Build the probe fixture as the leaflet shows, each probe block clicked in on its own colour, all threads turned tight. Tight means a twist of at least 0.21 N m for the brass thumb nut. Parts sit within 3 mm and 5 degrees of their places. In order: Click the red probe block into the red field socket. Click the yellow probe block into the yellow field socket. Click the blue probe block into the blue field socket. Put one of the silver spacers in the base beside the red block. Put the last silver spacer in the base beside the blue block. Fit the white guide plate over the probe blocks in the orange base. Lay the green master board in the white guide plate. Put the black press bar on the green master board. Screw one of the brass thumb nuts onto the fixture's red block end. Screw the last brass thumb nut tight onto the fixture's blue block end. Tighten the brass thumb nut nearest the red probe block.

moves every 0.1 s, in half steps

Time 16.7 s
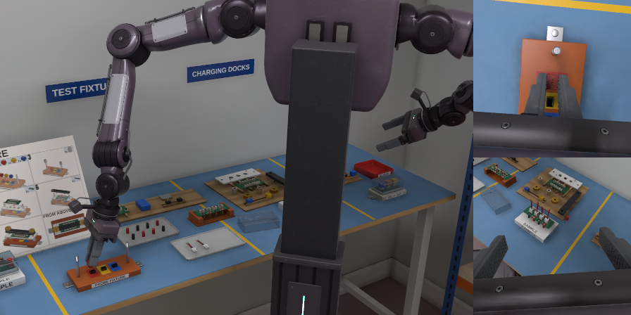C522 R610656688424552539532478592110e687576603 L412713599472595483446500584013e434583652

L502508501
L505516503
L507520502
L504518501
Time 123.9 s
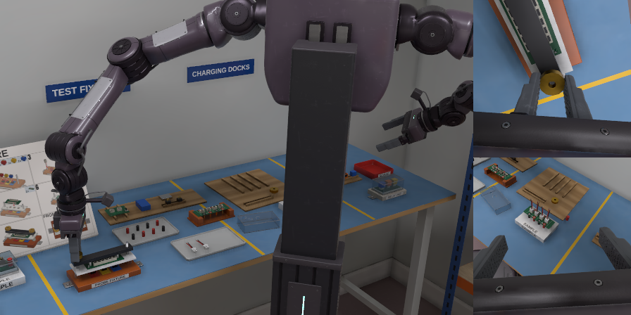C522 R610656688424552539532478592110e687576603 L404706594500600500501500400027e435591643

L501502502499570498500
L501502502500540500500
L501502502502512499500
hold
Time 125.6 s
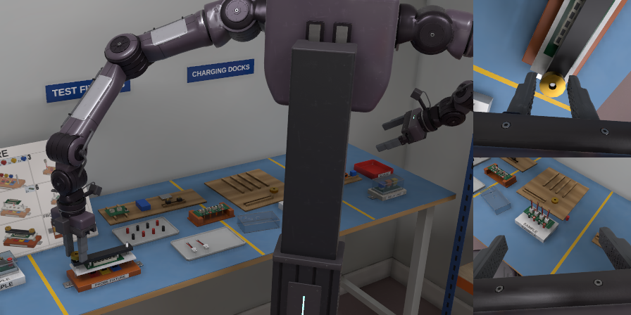C522 R610656688424552539532478592110e687576603 L404706594501600500588499452037e434588641

L499498498498398501500
L501500498498398501500
L501500498501396502500
L502498499501396502500
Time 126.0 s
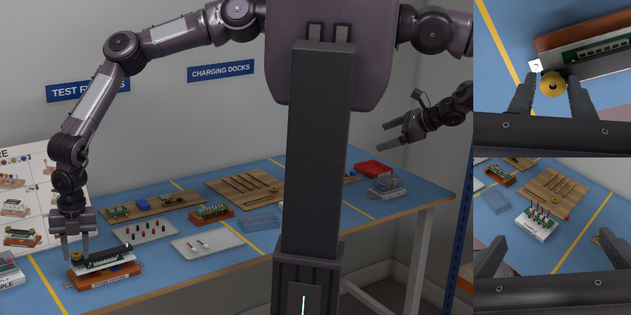C522 R610656688424552539532478592110e687576603 L404706594500600500596500528037e433586639

L502498499500398500500
L502500499500398500500
L499500498500398500500
L499498498498398501500e498498499
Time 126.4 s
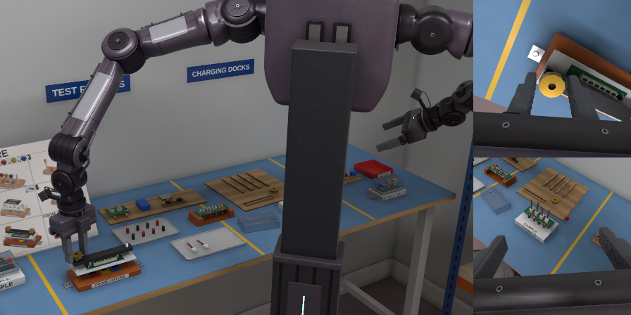C522 R610656688424552539532478592110e687576603 L404706594501600500548500588037e433584638

L501498498498398501500
L502500501500398500500
L502498499500396500500
L499498498500396500500
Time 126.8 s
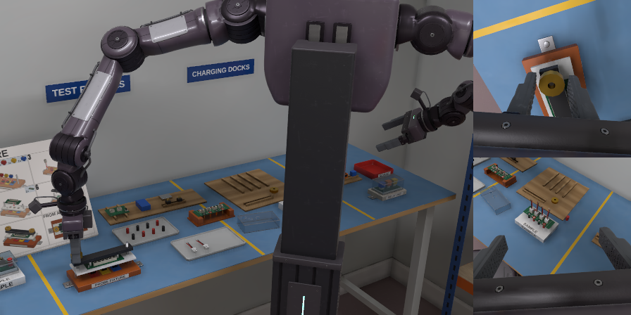C522 R610656688424552539532478592110e687576603 L405706595501600500471500596037e433583637

L499500498500398500500
L501500498498398501500
L502498499498398501500
L500498500500398500500
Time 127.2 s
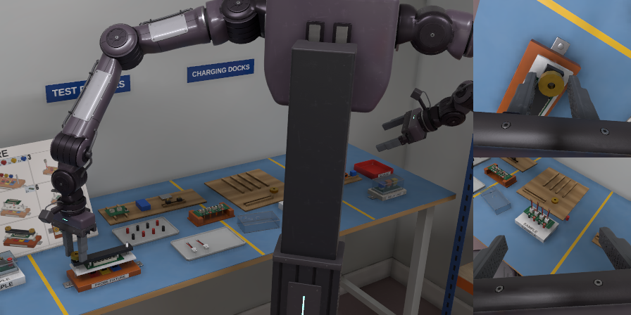C522 R610656688424552539532478592110e687576603 L404706594500600500412501547037e432581636

L502500499500396500500
L501500498500398500500
L501498498500398500500e501504502
L500498500500398500500
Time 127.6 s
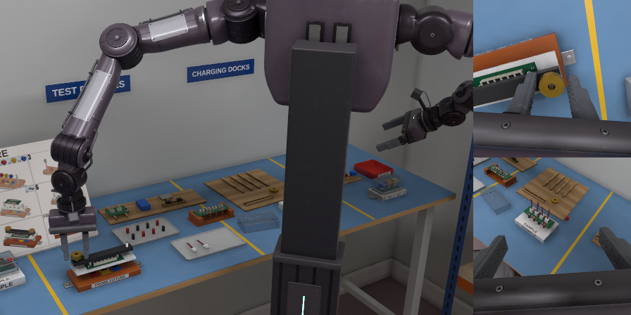C522 R610656688424552539532478592110e687576603 L404706594501600500405501470037e432580635

L501500502500398500500
L501500498498400501482
L501500498498424501500
L500498500500454500500
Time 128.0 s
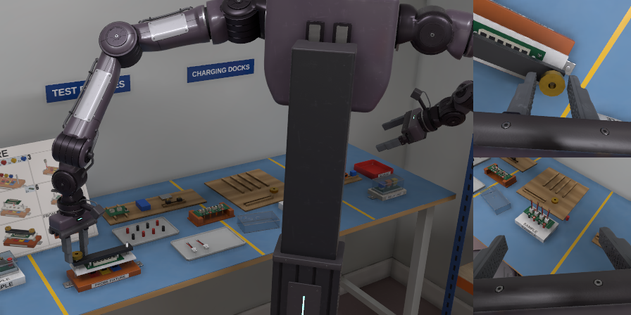C522 R610656688424552539532478592110e687576603 L404707594500600499442500419037e432579634

L501498498500490500500
L502498499500524500500
L501500498500562500500
L502500499502590499500
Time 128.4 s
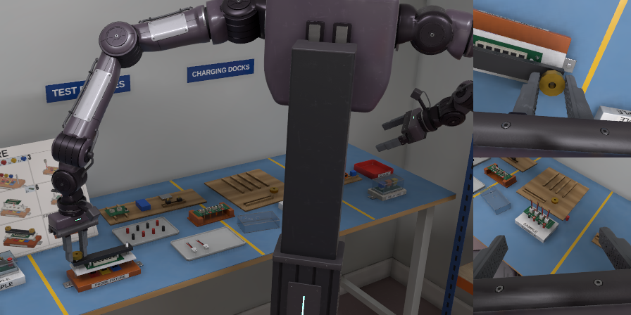C522 R610656688424552539532478592110e687576603 L404706594500600500421500439029e432579634

L499500498502602499500
L499500498502606499500
L499500498500606500500
L499500498500606500500e503512512
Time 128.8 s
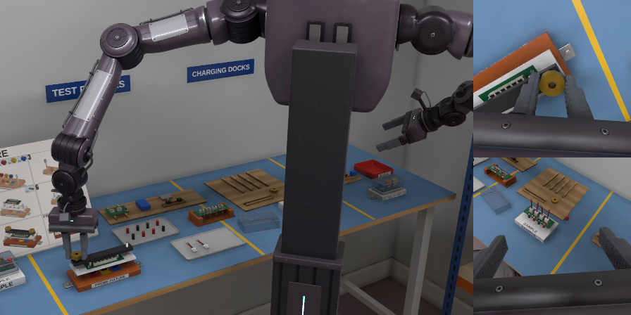C522 R610656688424552539532478592110e687576603 L405706595500600500401500515029e432581635

L499500498500604500500
L499500498500604500500
L499500498500606500500
L499500498500606500500
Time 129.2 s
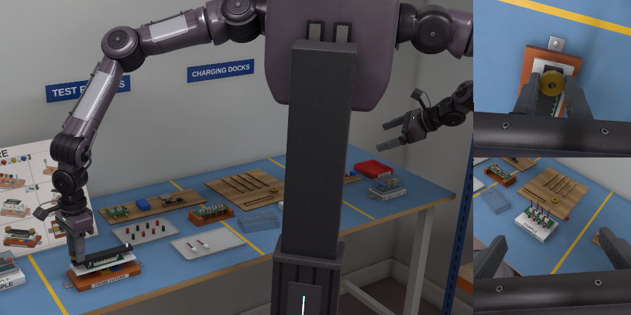C522 R610656688424552539532478592110e687576603 L405707594500600500442500582029e433583637

L499500498500606500500
L499500498500604500500
L499500498502604499500
L500500500502606499500
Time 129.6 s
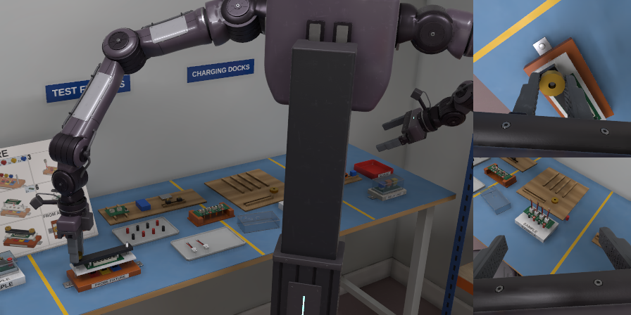C522 R610656688424552539532478592110e687576603 L405707594500600500519500598029e433584638

L498500501500606500500
L498500501502604499500
L498500501502606499500e504514507
L500500500502606499500
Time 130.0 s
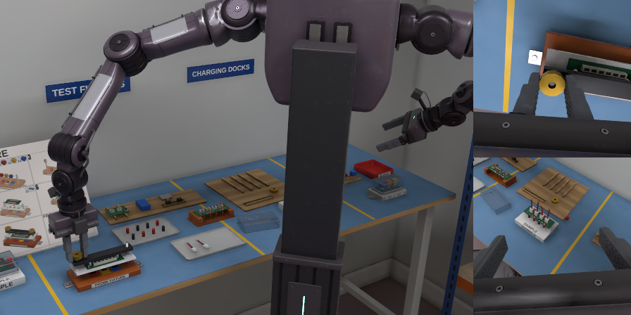C522 R610656688424552539532478592110e687576603 L405707594500600500584500554029e434586640

L500500500502606499500
L500500500502604499500
L500500500502604499500
L500500500502606499500
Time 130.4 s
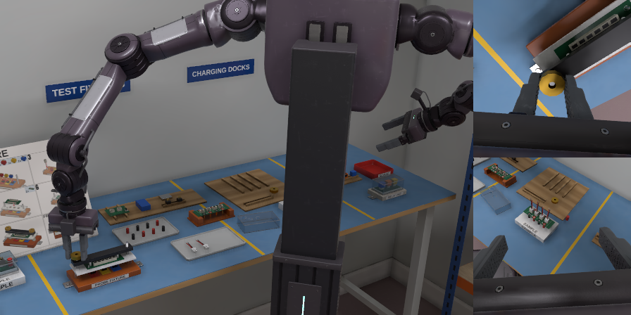C522 R610656688424552539532478592110e687576603 L404707594500600500597500477029e434588641

L500500500499606498500
L500500500500604500500
L500500500502606499500
L500500500499606498500
